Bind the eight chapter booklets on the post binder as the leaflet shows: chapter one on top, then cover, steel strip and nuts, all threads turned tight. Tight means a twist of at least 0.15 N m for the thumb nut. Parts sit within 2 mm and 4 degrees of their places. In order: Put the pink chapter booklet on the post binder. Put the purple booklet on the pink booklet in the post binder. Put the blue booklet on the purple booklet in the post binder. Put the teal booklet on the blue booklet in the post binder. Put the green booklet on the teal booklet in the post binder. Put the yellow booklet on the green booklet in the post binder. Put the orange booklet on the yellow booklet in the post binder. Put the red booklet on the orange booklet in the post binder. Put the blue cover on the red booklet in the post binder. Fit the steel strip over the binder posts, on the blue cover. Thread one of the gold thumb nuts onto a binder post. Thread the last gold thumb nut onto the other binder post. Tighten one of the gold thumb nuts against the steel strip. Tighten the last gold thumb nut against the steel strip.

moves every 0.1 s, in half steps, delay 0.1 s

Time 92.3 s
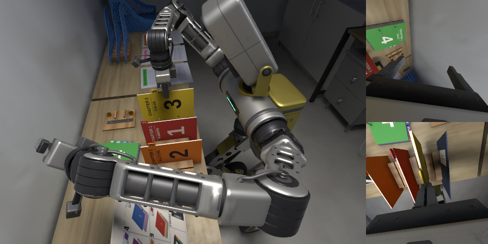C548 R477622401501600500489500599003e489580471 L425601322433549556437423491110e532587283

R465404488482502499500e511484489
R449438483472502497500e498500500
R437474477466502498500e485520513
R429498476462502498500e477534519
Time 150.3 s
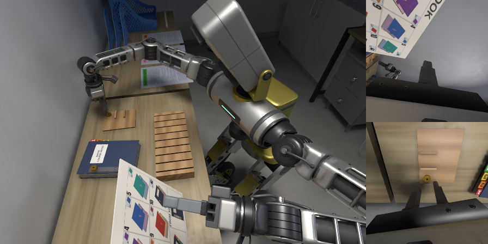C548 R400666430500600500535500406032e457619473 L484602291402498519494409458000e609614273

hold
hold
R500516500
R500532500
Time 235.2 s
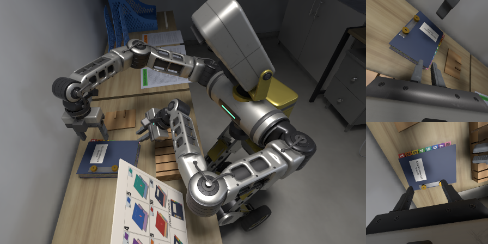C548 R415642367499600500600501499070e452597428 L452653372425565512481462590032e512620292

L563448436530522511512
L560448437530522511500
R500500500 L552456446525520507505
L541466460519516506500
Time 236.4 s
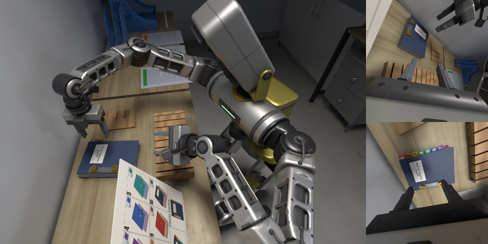C548 R415642367500600500600500499070e452597428 L470638354425549545504436577050e544627267

hold
hold
hold
hold
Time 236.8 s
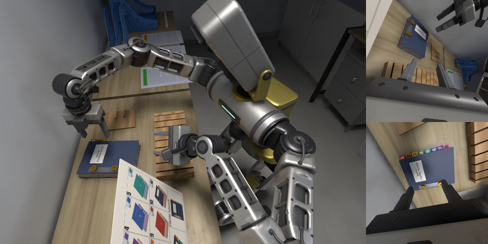C548 R415642367500600500600500499070e452597428 L470638354425549545504436577050e544627267

done
